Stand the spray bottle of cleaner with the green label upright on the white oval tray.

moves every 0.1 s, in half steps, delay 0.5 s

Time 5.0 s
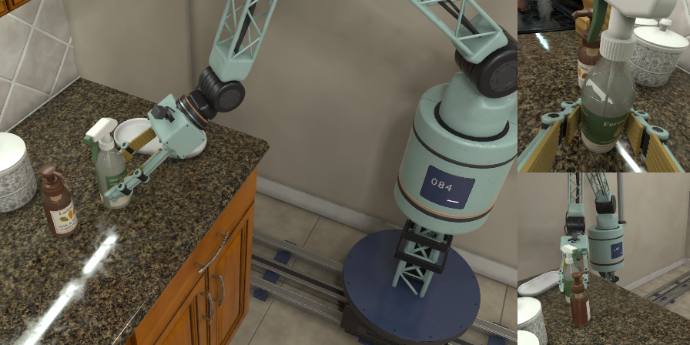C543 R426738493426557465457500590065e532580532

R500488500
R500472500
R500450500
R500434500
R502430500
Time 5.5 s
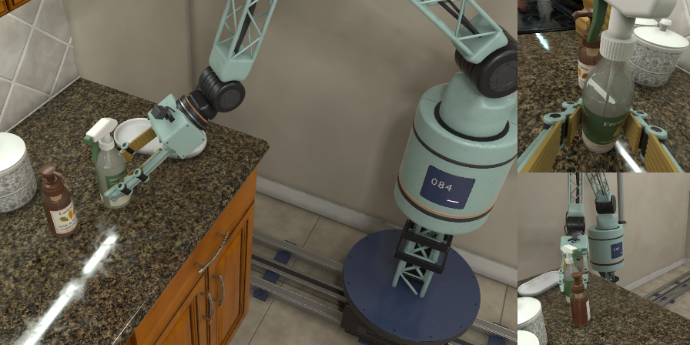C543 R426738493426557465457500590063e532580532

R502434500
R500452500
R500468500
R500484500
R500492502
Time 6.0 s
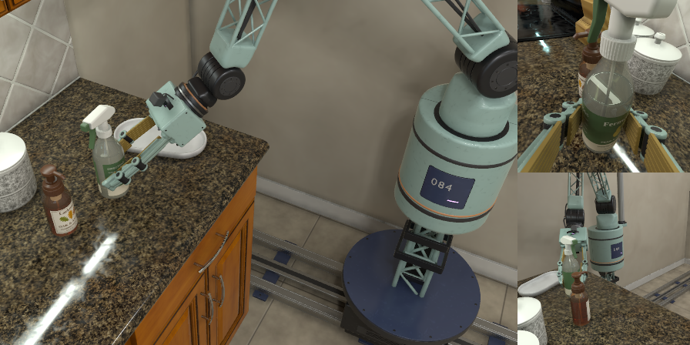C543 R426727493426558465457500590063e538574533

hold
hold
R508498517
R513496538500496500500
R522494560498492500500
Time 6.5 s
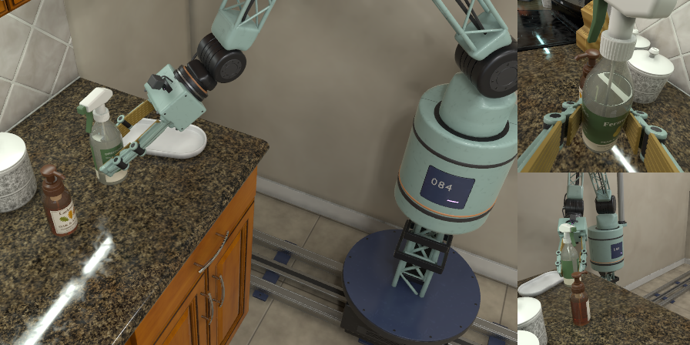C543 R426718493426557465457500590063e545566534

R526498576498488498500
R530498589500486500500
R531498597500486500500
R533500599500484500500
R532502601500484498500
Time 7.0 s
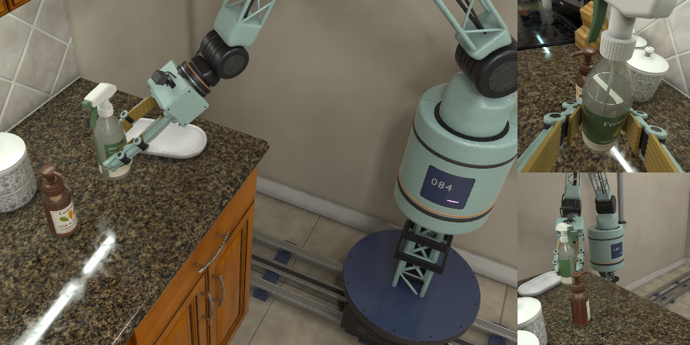C543 R428718498426557464456499590063e545566537

R533502599500486498500
R532504593500486498500
R525506580500490500500
R519508565500492500500
R514508544
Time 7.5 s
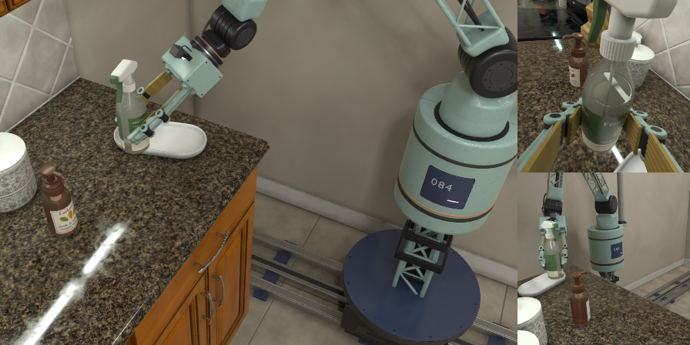C543 R436718523432557454444500583063e546564558

R508504527502498500500
R504502513
hold
hold
hold
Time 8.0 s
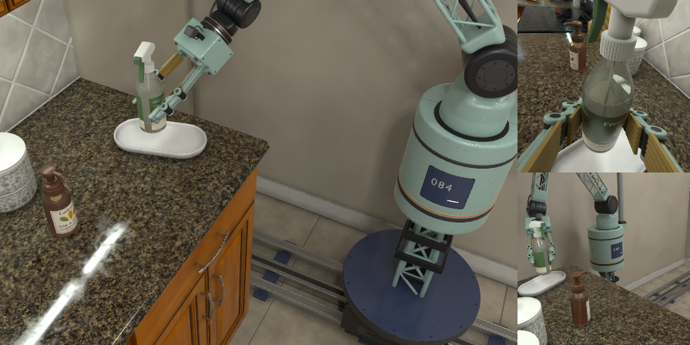C543 R443720544437557447436500577063e546565578

R503510505
R505524509
R505538511
R505544511
R505544509
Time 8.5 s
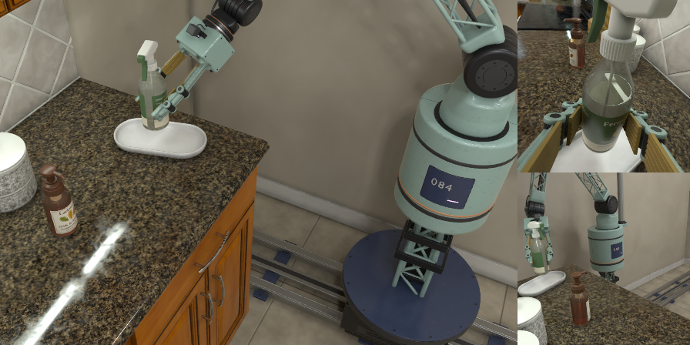C543 R444721547437557447436500576063e546566581

R503540506500500498500
R502530502
R502520500
R502512500
R502506500
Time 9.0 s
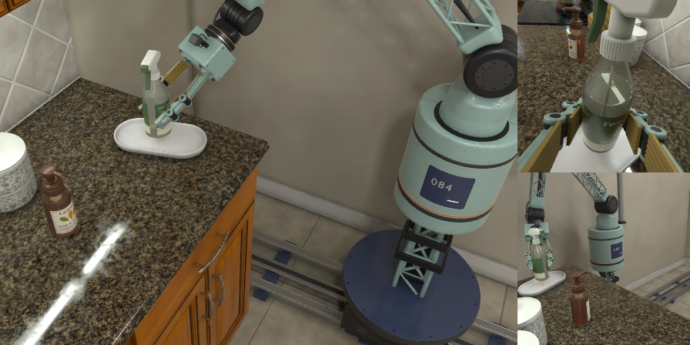C543 R445731549437557447435500576063e540573584

R500502500
hold
hold
R500498500500500500500
hold
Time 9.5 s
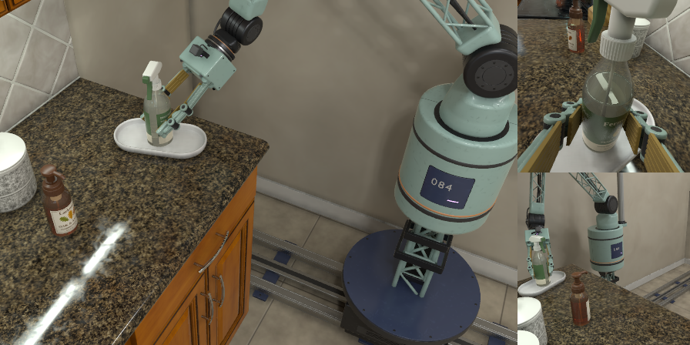C543 R445737549437557447435500576063e536576585

hold
hold
R500500500500500500523
hold
hold
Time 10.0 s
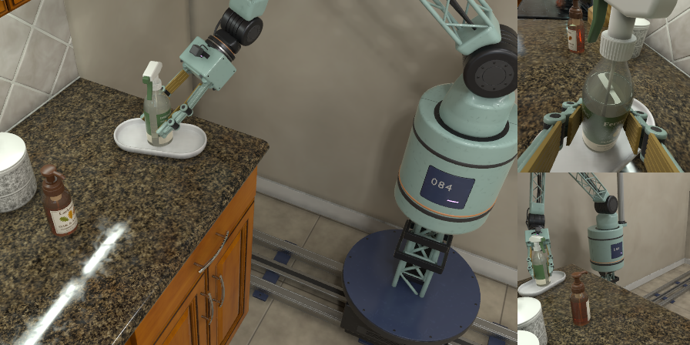C543 R445737549437557447435500576063e536577585

hold
hold
hold
R505500505500500500520
R520496517
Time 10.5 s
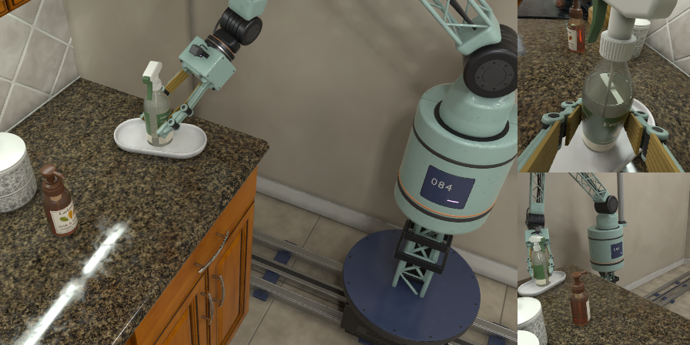C543 R445737549438557447435500576079e536577585

R536490531500500500527
R554482544
R565474553500500500515
R570464560
R569460558
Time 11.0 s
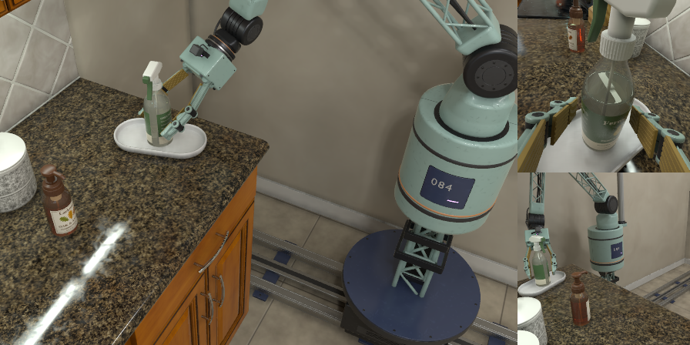C543 R447736551438558447435500576107e537576586

R560458551
R547464541
R535474527
R520482515
hold
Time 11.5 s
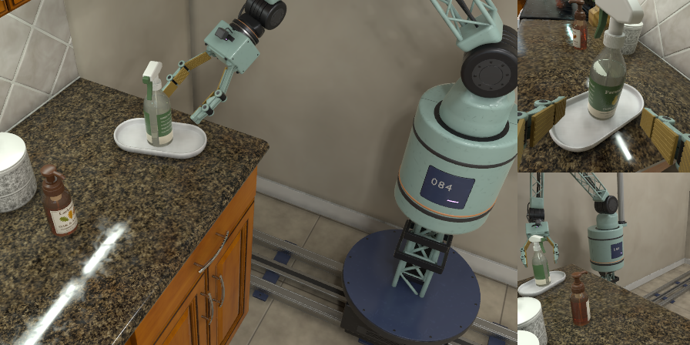C543 R462730564437557448436499577130e546569595

hold
R498500500
hold
hold
R500500500
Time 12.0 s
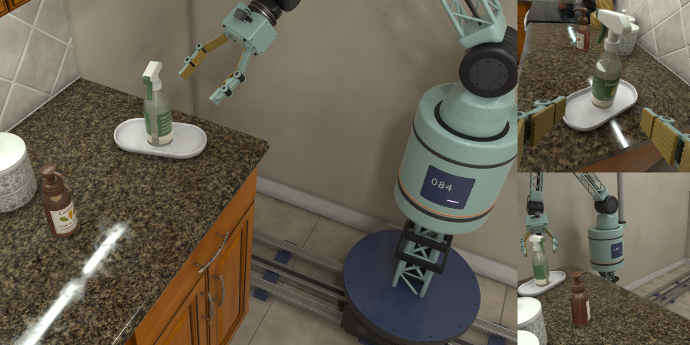C543 R472722572437557448436500577130e558561601

hold
hold
hold
hold
hold
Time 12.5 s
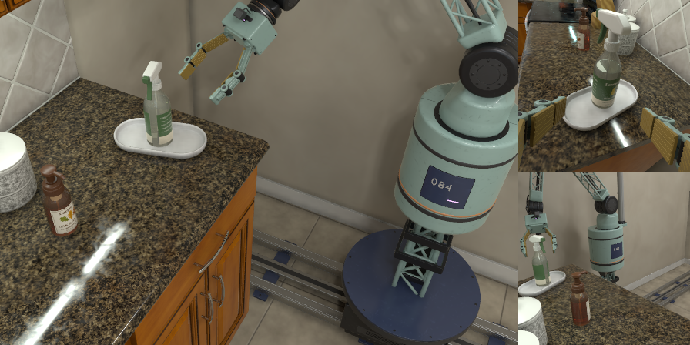C543 R472722572437558447435500576130e558561601

hold
hold
hold
hold
hold
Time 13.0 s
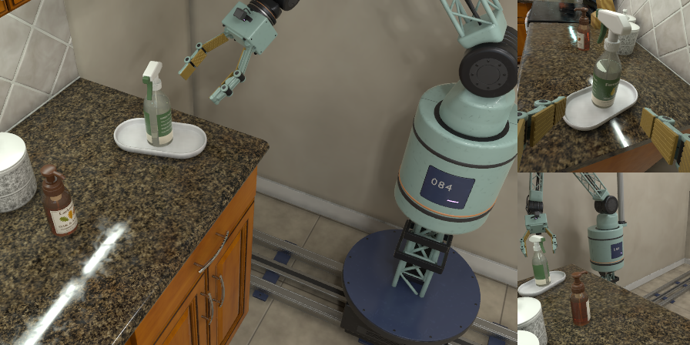C543 R472722572437558447435500576130e558561601

done
